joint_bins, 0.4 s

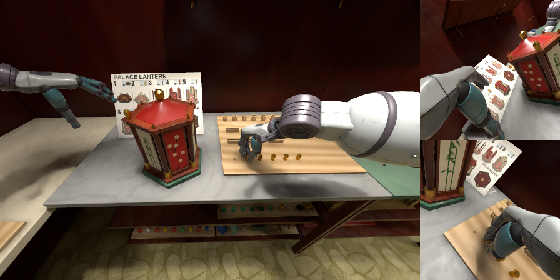R joints 129 62 -95 130 60 -63 55, 656 -163 42, -1 1 -100, 94 35 0, 6, tips 22 46 153, 34 71 154, 9 72 154. L joints 113 82 -64 106 115 -50 -28, 725 395 206, 25 -24 -94, -66 66 -35, 119, tips 22 14 152, 30 -130 154, 6 -130 154. Torso joints 273. Base. Head -1 39. Camera 266 -2 433, 78 -2 -63, -2 -100 0

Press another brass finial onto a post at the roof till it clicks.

132 128 132 128 135 124 126 0 128 128 128 128 128 128 127 127 128 128 128 128 128 128 128 128 255 128 128 128 128 128 128 128 128 128 128 128 128 128 128 128
